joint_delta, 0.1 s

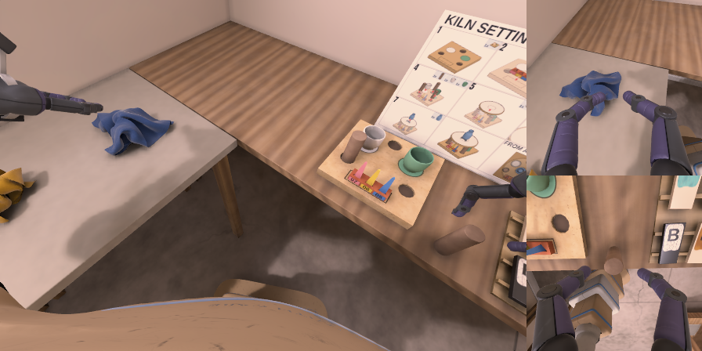R joints 136 54 -124 131 -76 20 -74, 303 -338 117, 0 0 -100, -55 -83 -1, 70, tips 0 -44 146, 0 43 146. L joints 141 100 -110 135 -73 -7 -154, 393 433 191, 73 -13 -67, -17 -98 0, 25, tips 0 21 146, 0 -21 146. Torso joints 440. Base. Camera 95 14 478, 55 10 -83, 18 -98 0

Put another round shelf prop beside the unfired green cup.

R487500497501506486502487t500511500i500489500 L500500500500500500500501t500500500i500500500 B500500500
